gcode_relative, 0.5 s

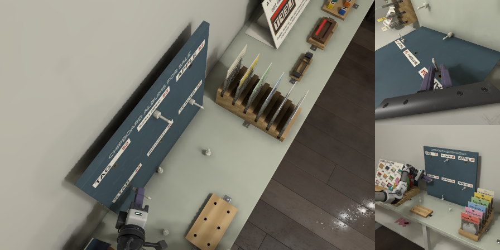R 959 111 188, 56 -65 -51, -10 56 -82, 17. Base. Camera 736 147 1162, 26 -27 -93, -73 -68 0

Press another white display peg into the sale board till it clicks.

G91 G1 X14.5 Y1.2 Z-1.8 A0.5 B-1.4 C1.3 S0.0
